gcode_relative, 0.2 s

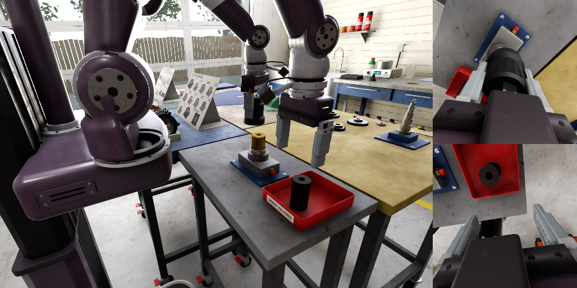R 386 -265 193, 0 1 -100, -1 -100 -1, 91. L 468 9 206, -1 1 -100, 92 40 0, 58. Base. Camera 40 -572 407, 40 82 -40, 89 -45 -5

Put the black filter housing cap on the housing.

T1 G91 G1 X-1.0 Y-2.7 Z0.2
T2 G91 G1 X-0.7 Y-17.9 Z-8.5 A0.0 B0.0 C0.0 S48.5
